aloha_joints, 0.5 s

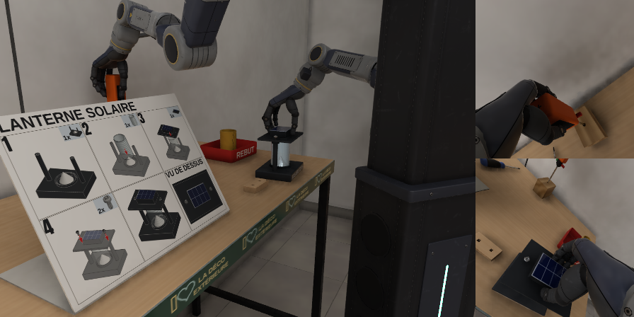R joints -2 15 -6 84 26 -70 -42, 493 -70 135, -1 0 -100, 67 74 -1, 52, tips 16 11 125, 21 78 125, 4 78 125, -11 78 122, -28 74 110. L joints 10 50 9 53 -20 -69 20, 671 387 243, -2 0 -100, -81 -59 2, 36, tips 15 -21 124, 22 -71 125, 4 -72 125, -12 -65 122, -28 -67 109. Torso joints 806. Base. Camera -513 434 352, 91 -33 -26, -34 -94 0
[0.172, 0.880, 0.149, 0.918, -0.343, -1.198, 0.353, 0.38, 0.015, -0.021, 0.124, 0.022, -0.071, 0.125, 0.004, -0.072, 0.125, -0.012, -0.065, 0.122, -0.028, -0.067, 0.109, -0.043, 0.253, -0.106, 1.465, 0.448, -1.228, -0.729, 0.54, 0.016, 0.011, 0.125, 0.021, 0.078, 0.125, 0.004, 0.078, 0.125, -0.011, 0.078, 0.122, -0.028, 0.074, 0.110, 0.806, 0.000, 0.000, 0.000]

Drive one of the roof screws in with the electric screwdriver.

[0.068, 0.729, 0.122, 1.339, -0.186, -1.434, 0.115, 0.22, 0.018, -0.053, 0.114, 0.021, -0.052, 0.119, 0.005, -0.060, 0.121, -0.012, -0.065, 0.122, -0.027, -0.067, 0.109, -0.017, 0.281, -0.093, 1.565, 0.450, -1.358, -0.708, 0.70, 0.015, 0.006, 0.124, 0.021, 0.087, 0.125, 0.004, 0.087, 0.125, -0.012, 0.088, 0.122, -0.028, 0.090, 0.109, 0.806, 0.000, 0.000, 0.000]
